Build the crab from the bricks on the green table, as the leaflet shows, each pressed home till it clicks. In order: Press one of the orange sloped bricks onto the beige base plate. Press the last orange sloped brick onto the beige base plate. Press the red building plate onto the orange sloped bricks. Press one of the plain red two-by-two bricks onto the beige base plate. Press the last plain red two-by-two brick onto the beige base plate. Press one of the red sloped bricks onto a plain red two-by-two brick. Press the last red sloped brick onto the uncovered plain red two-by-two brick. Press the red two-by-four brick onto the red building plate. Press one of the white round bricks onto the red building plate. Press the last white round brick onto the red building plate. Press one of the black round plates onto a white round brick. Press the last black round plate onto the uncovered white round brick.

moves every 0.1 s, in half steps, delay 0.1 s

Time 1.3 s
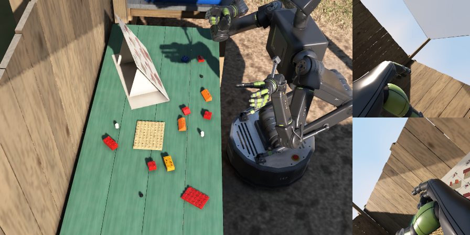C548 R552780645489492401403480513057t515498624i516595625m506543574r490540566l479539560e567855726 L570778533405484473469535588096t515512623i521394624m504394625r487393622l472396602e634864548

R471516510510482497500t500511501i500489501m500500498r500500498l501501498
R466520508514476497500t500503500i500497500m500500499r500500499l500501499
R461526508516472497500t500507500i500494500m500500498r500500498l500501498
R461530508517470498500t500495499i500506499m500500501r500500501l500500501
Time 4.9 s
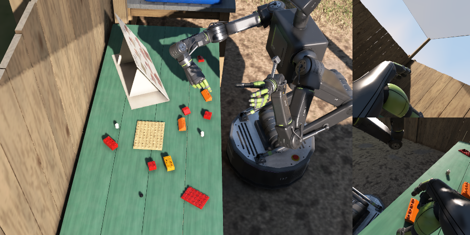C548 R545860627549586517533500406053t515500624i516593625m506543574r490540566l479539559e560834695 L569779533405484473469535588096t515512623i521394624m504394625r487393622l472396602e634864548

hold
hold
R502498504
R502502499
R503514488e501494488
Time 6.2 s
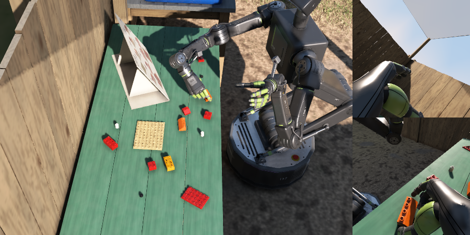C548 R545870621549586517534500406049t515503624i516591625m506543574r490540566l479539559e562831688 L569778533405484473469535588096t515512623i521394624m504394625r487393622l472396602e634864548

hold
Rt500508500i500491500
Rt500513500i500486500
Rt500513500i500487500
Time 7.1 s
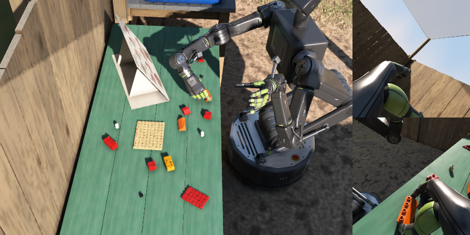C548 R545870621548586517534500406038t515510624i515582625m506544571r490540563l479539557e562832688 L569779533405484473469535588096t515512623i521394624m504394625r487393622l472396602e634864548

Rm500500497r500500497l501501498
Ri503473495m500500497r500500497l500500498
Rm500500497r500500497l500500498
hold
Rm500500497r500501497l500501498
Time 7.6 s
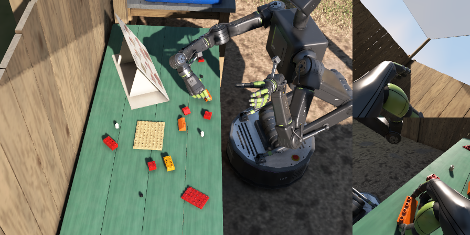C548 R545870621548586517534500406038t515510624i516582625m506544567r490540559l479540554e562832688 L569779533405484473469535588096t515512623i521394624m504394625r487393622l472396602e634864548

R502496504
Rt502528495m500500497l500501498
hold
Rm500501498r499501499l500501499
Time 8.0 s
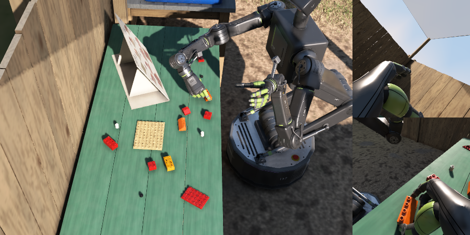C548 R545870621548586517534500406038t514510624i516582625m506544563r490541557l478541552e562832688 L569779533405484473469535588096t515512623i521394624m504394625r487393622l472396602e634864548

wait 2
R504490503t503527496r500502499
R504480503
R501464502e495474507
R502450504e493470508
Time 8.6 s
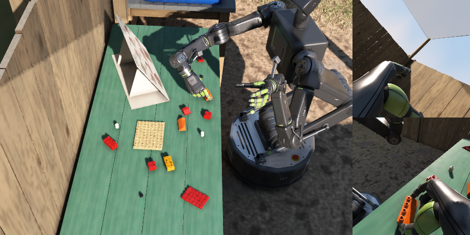C548 R545868621549586517534500406038t515510624i516582625m506545562r490543556l478542551e561829689 L569779533405484473469535588096t515512623i521394624m504394625r487393622l472396602e634864548

R506440517500508500500
R513436536500518500500
R518442560500526500500
R526456576499530498500
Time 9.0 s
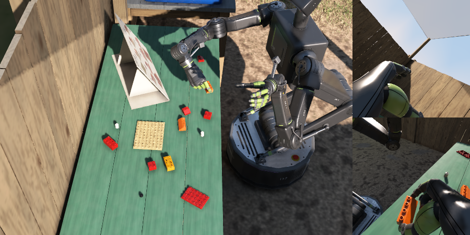C548 R547855626549586513526500403038t515510624i516582625m506545562r490543556l478542551e557828705 L569779533405484474469535588096t515512623i521394624m504394625r487393622l472396602e634864548

R533472586499534498500
R537482591499536498500
R538488593499536498500e530508639
R536494593500536500500e542504633
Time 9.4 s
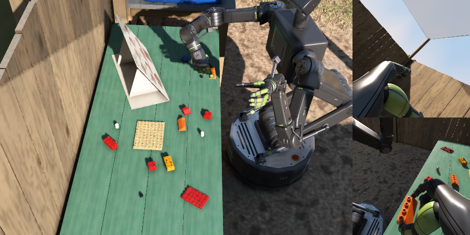C548 R553850644551586499500499400038t515510624i516582625m506545562r490543556l478542551e560832736 L569778533405484474469535588096t515512623i521394624m504394625r487393622l472396602e634864548

R536500593500536500500e554504625
R536508592499534498500e566500622
R532514584499532498500e571500605
R527520569502528499500e569500587
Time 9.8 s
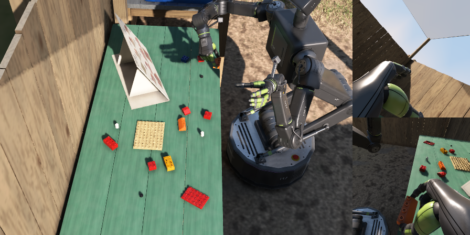C548 R561851663549586485473499404038t515510624i516582625m506545562r490543556l478542551e574832762 L569779533405484474469535588096t515512623i521394624m504394625r487393622l472396602e634864548

R519524549502520499500e554498561
R511526528500514500500
R504518513
R503508505502502499500
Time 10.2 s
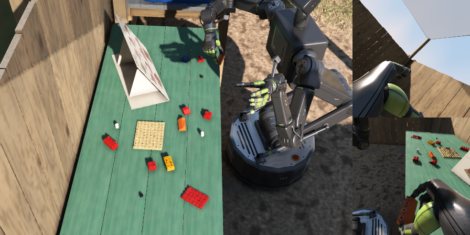C548 R564856672547586478459499409038t515510624i516582625m506545562r490543556l478542551e583832771 L570778533405484474469535588096t515512623i521394624m504394625r487393622l472396602e634864548

hold
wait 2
R500498500
R499498498
hold
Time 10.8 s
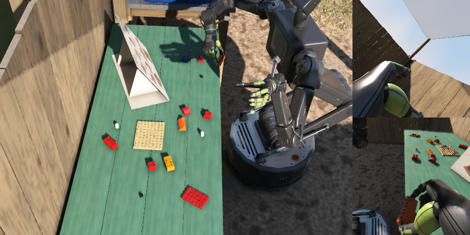C548 R564857672547586479459500409038t515510624i516582625m506545562r490543556l478542551e583832771 L569778533405484473469535588096t515512623i521394624m504394625r487393622l472396602e634864548

hold
hold
R500496500 L501496502
R500490500e501490502 L501490502e499492498
R500480500e501480502 L500480500e500482500
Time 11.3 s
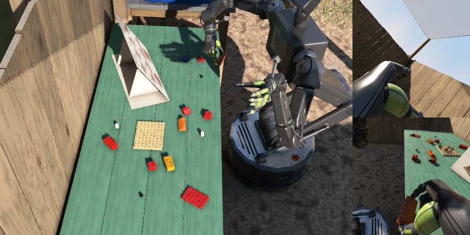C548 R564856672547586479459500409038t515510624i516582625m506545562r490543556l478542551e582831771 L569778533405484473469535588096t515512623i521394624m504394625r487393622l472396602e634864548

R500470500e501470502 L502470499e500472500
R501462502e501464502 L503460501e500464500
R501452502e501458502 L501452502e496454497
R501448502e500456500 L501448502e494450496
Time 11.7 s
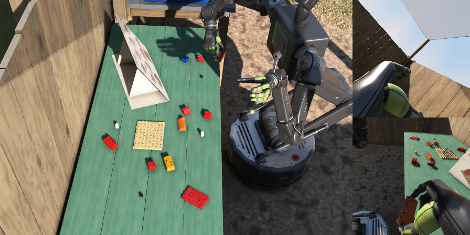C548 R564848672547586479459500409038t515510624i516582625m506545562r490543556l478542551e582824771 L569769533405483474469535588096t515512623i521394624m504394625r487393622l472396602e633855547

R502450499e500458500 L500450500e495454498
R502452499e500456500 L502452499e497454499
R500456500e501456502 L503456501e500458500
R501460502e501460502 L503460501e503462501
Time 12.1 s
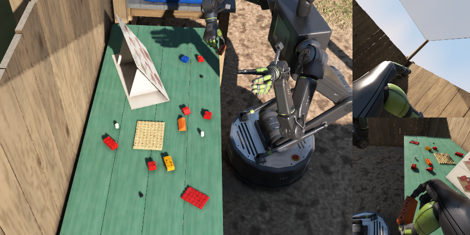C548 R564838672547586479459500409038t515510624i516582625m506545562r490543556l478542551e582814771 L569759533405484473469535588096t515512623i521394624m504394625r487393622l472396602e632845547

R501458502e503460501 L501458502e502460499
R503456501e501458502 L501456502e500458500
R502458499e501458502 L503456501e501460502
R502458499e501458502 L503456501e501460502
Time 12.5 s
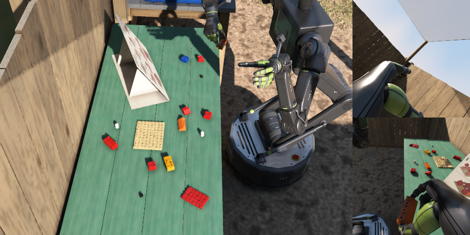C548 R564829672547586479459500409038t515510624i516582625m506545562r490543556l478542551e582805771 L569750533405484473469535588096t515512623i521394624m504394625r487393622l472396602e632836547

R501456502e501458502 L503454501e500458500
R501454502e501458502 L503454501e499456498
R501456502e501460502 L503458501e502460499
R503458501e500460500 L503458501e503460501
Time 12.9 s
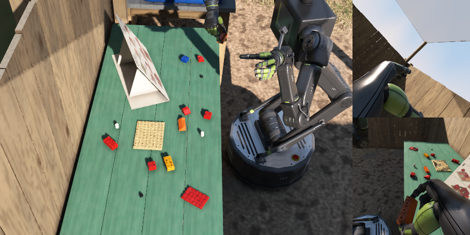C548 R563820672547586479459500409038t515510624i516582625m506545562r490543556l478542551e582796771 L569741533405484473469535588096t515512623i521394624m504394625r487393622l472396602e632827547

R503456501e500458500 L503454501e500458500
R502456499e500458500 L503456501e500458500
R503460501e501460502 L503460501e503462501
R503458501e501458502 L503458501e500460500
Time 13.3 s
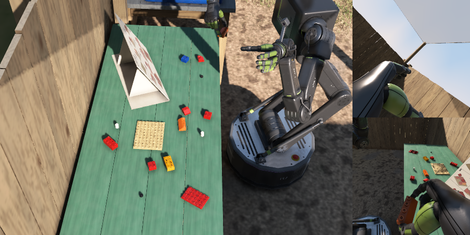C548 R563811672547586479459500409038t515510624i516582625m506545562r490543556l478542551e582787771 L569732533405484473469535588096t515512623i521394624m504394625r487393622l472396602e633818547

R503458501e501460502 L504458503e500460500
R503458501e500462500 L504458503e501462502
R503460501e503460501 L503460501e504462503
R501468502e503460501 L503466501e509468505
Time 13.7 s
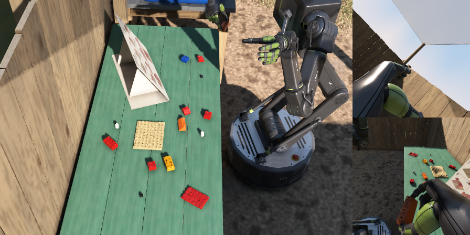C548 R564802672547586479459500409038t515510624i516582625m506545562r490543556l478542551e582778771 L569723533405484473469535588096t515512623i521394624m504394625r487393622l472396602e633810547

R501478502e503472501 L503476501e507478505
R502486499e500486500 L503486501e504488503
R502494499 Le499496498
R503496501
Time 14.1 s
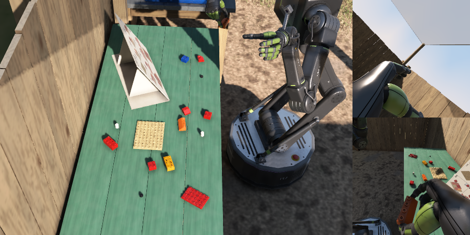C548 R563799672547586479459500409038t515510624i516582625m506545562r490543556l478542551e582774771 L569721533405484473469535588096t515512623i521394624m504394625r487393622l472396602e634807548

hold
hold
hold
B501501500
B503506499
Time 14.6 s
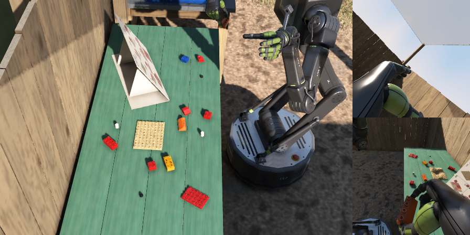C548 R564799672547586479459500409038t515510624i516582625m506545562r490543556l478542551e582774771 L569721533405484473469535588096t515512623i521394624m504394625r487393622l472396602e634806548

B505513498
B508520496
L502502490 B512526495
B515532495
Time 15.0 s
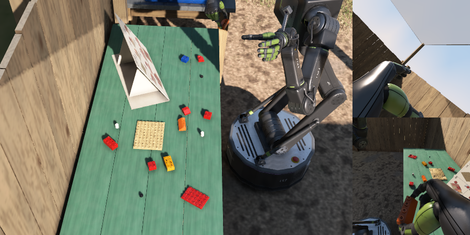C548 R562799667547586478458500409038t515510624i516582625m506545562r490543556l478542551e581774763 L567720528405483474470535589096t515512623i521394624m504394625r487393622l472396602e631807540

B517538494
B519543492
B521548491
B523552491
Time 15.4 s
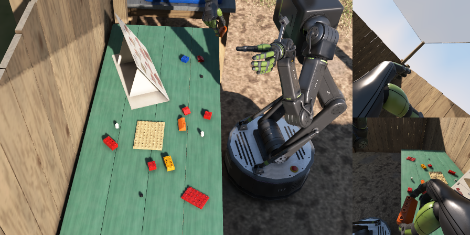C548 R558799650546586477456500410038t515510624i516582625m506545562r490543556l478542551e579774746 L559720511404484476472535589096t515512623i521394624m504394625r487393622l472396602e623806521

B525556491
B527559490
B528562489
B529564489
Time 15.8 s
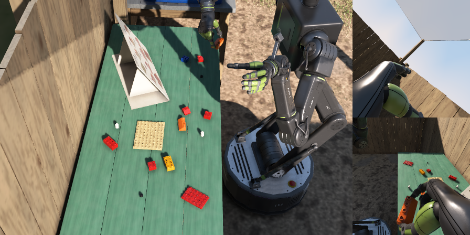C548 R551799626546586476454500411038t515510624i516582625m506545562r490543556l478542551e575774721 L549720488404484479474535590096t515512623i521394624m504394625r487393622l472396602e612806495

B529565489
B530565489
B530565488
B529565488
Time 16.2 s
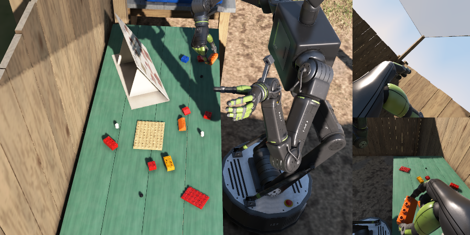C548 R543799599545586475451500413038t515510624i516582625m506545562r490543556l478542551e570774693 L535721461403484482477535591096t515512623i521394624m504394625r487393622l472396602e599806466

B528563489
B528561490
B527558490
B525555490
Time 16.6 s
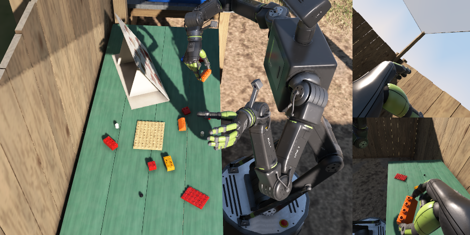C548 R533799574544586473448500415038t515510624i516582625m506545562r490543556l478542551e564774668 L522721436402484486481535592096t515512623i521394624m504394625r487393622l472396602e586806439

R502498504498500501500 B523551491
B521546492
B518541493
B516536494
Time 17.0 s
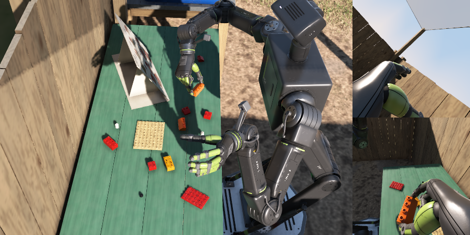C548 R525799554543586472446500416038t515510624i516582625m506545562r490543556l478542551e559774648 L510721416402484488483535592096t515512623i521394624m504394625r487393622l472396602e575806420

B513530495
B510523496
B507517497
B505511498
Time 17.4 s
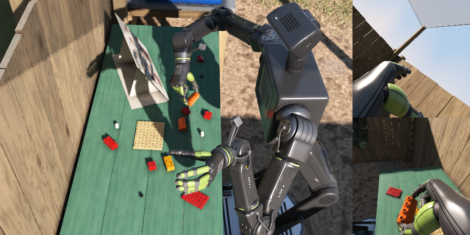C548 R521799543543586471445500417038t515510624i516582625m506545562r490543556l478542551e556774638 L503721406402484490484535592096t515512623i521394624m504394625r487393622l472396602e569806409

hold
hold
hold
hold
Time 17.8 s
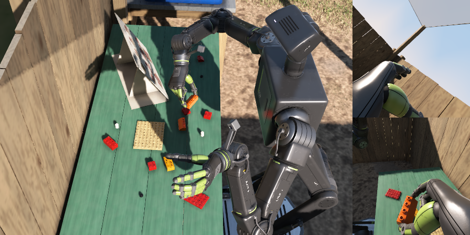C548 R520799542542586471444499417038t515510624i516582625m506545562r490543556l478542551e556774637 L503720405402484490485535592096t515512623i521394624m504394625r487393622l472396602e568806408

hold
hold
hold
hold
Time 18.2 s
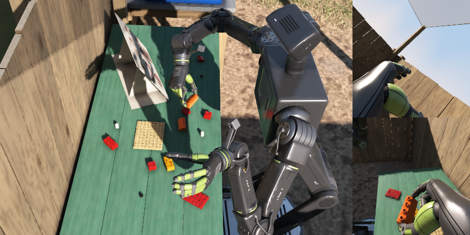C548 R520799542542586471444499417038t515510624i516582625m506545562r490543556l478542551e556774637 L502721405402484490485535592096t515512623i521394624m504394625r487393622l472396602e569806408

hold
R495504507500504500500
R486514511500508500500
R476524519500512500500
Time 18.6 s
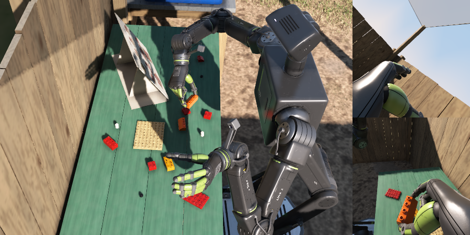C548 R519800543542586470443499418038t515510624i516582625m506545562r490543556l478542551e556775637 L503720405402484490485535592096t515512623i521394624m504394625r487393622l472396602e569806408

R468530525500518500500
R457540530500526500500
R447550537501530502500 L503498501
R442560541501534502500
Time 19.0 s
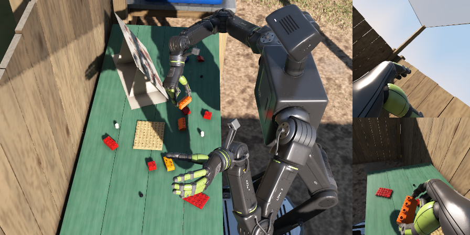C548 R510808548537586464431499428038t515510624i516582625m506545562r490543556l478542551e560776639 L503720405402484490485535592096t515512623i521394624m504394625r487393622l472396602e569806408

R439564543500536500500
R440568542500538500500
R441570540501538502500
R443572539501538502500
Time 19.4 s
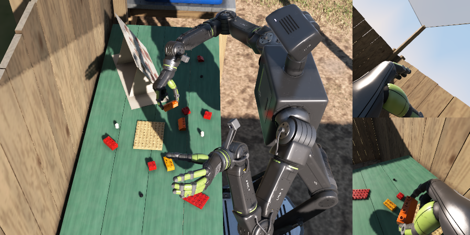C548 R496822556526585455414500449038t515510624i516582625m506545562r490543556l478542551e563780640 L502721405402484490485535592096t515512623i521394624m504394625r487393622l472396602e569806408

R447576537500538500500
R451580533500538500500e495520489
R457584530503538501500
R463588525501538502500
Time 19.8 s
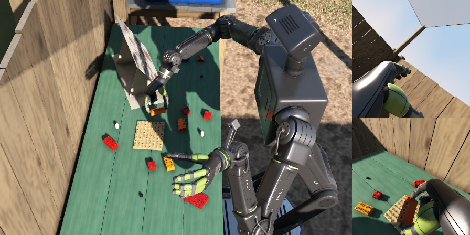C548 R484839564513585450403500475038t515510624i516582625m506545562r490543556l478542551e562785637 L503720405402484490485535592096t515512623i521394624m504394625r487393622l472396602e569806408

R472590520501536502500
R484582512501532502500
R492568506500528500500
R496550502500520500500
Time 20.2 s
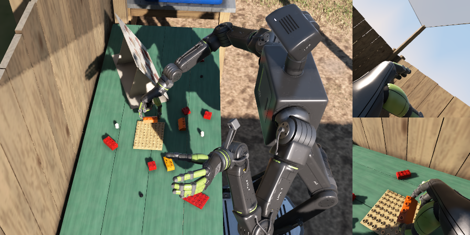C548 R478858568500585448400500500038t515510624i516582625m506545562r490543556l478542551e563795633 L502721405402484490485535592096t515512623i521394624m504394625r487393622l472396602e569806408

R498534501501512502500
R501516502
R502504499
hold
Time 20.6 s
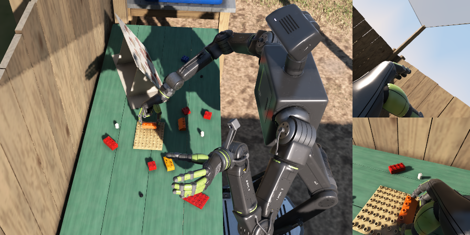C548 R477865568496585448400500508038t515510624i516582625m506545562r490543556l478542551e564799631 L503721405402484490485535592096t515512623i521394624m504394625r487393622l472396602e569806408

hold
hold
hold
R504496500
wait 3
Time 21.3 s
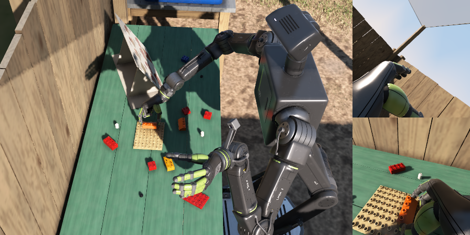C548 R477865568496586448400500508038t515510624i516582625m506545562r490543556l478542551e564799631 L503721405402484490485535592096t515512623i521394624m504394625r487393622l472396602e569806408

R489502510
R480506519500498500500
R486506516
R496506506
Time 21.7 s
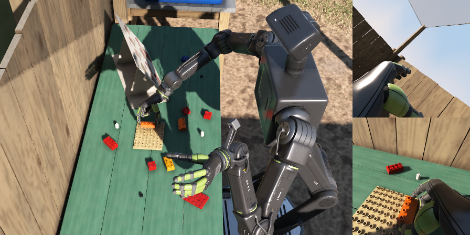C548 R474866570496586448400500507038t515510624i516582625m506545562r490543556l478542551e562797630 L502721405402484490485535592096t515512623i521394624m504394625r487393622l472396602e569806408

R500506500
R500506500
R500504500
R500502500
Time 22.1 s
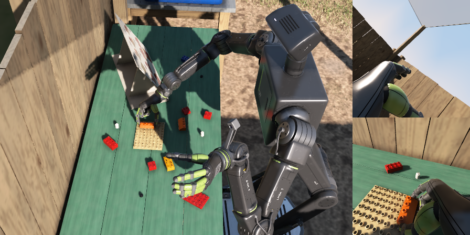C548 R474868570496586448400500507038t515510624i516582625m506545562r490543556l478542551e561798630 L503720405402484490485535592096t515512623i521394624m504394625r487393622l472396602e569806408

R500502500
R501504502
hold
hold
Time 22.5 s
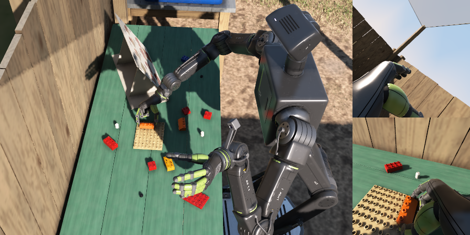C548 R474868570496585448400499507039t516510624i516582625m506545562r490543556l478542551e561798629 L503720405402484490484535592096t515512623i521394624m504394625r487393622l472396602e569806408

Rt500528496
hold
Rt501532494i503469493
R503510501t501537492i503465491
R504518503501500497500i503464491
R506524504t501538491
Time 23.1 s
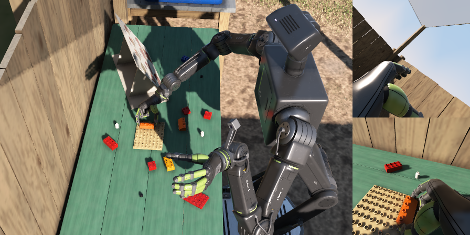C548 R473869570496585448400500507038t516510624i517581625m506545562r490543556l478542551e561798629 L503720405402483490484535592096t515512623i521394624m504394625r487393622l472396602e569806408

R506530504502500495500
R507530505501500493500
R506528504502500490500
R505528502503500488500
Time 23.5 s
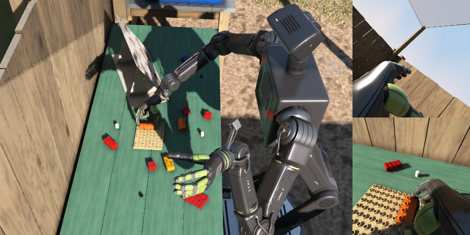C548 R473870571498585447400502507039t517509624i518581625m506545562r490543556l478542551e559798628 L503720404402483490484535592096t515512623i521394624m504394625r487393622l472396602e569806408

R507528501503500488500
hold
hold
R509516500504498498500
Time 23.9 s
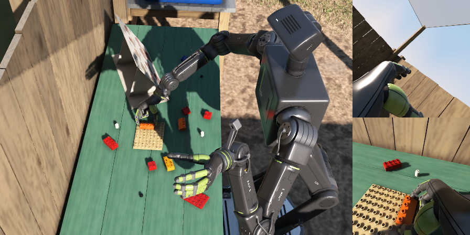C548 R473870571500585447400504507039t517508624i518579625m506545562r490543556l478542551e558798628 L503720404402483490484535592096t515512623i521394624m504394625r487393622l472396602e569806408

R507506501504498503500t501531495i500474495
R504500500502498504500t500510500i500490499
R503496501500500504500t500498500i501500500
R503496501t500496500i501502500
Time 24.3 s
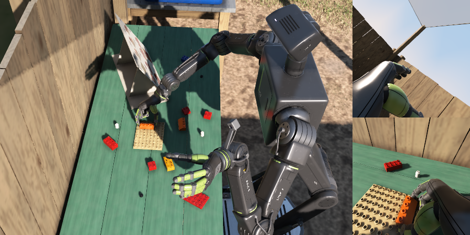C548 R473869571497586448400500507041t517506624i517581625m506545562r490543556l478542551e560798629 L502721405402484490485535592096t515512623i521394624m504394625r487393622l472396602e569806408

R503494501t500495500i501504500
R503486501t499494500i499509500m500499505r500498504l501498502
R503474501t499497500i498509500m500499506r500499503l501498503
R504460498t499498500i498508500m500501507r500498507l500498506
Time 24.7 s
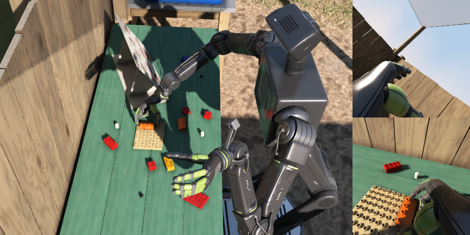C548 R473867571496585448400500507052t516500624i517590625m506544566r490542558l479540553e561797630 L503720405402484490485535592096t515512623i521394624m504394625r487393622l472396602e569806408

R506450499500504500500i498504500m500500506r500499504e506480517
R515448499500514500500m500500505
R526454499498524501500m500499504r500500502l501500502
R534464497498530501500t500501500
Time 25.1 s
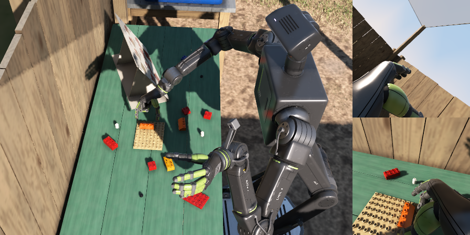C548 R476857571491585449401500517054t515500624i515594625m506544573r490541563l478539558e566796634 L502721405402484490485535592096t515512623i521394624m504394625r487393622l472396602e569806408

R537472498496534502500r500500502l501500502
R538480497496536502500r500500502l500500501
R541486498496536502500
R543490497496536502500
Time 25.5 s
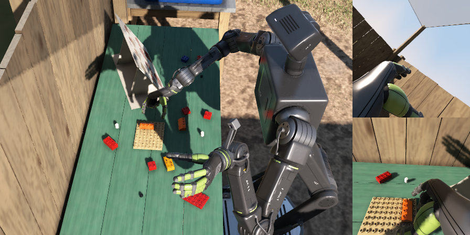C548 R484852571477584451409500542053t515501624i515594625m506543574r490541565l479539559e575801634 L503720405402484490485535592096t515512623i521394624m504394625r487393622l472396602e569806408

R545492496498536501500e527524491
R545496496498534501500
R544498494496534502500
R545500496496536502500
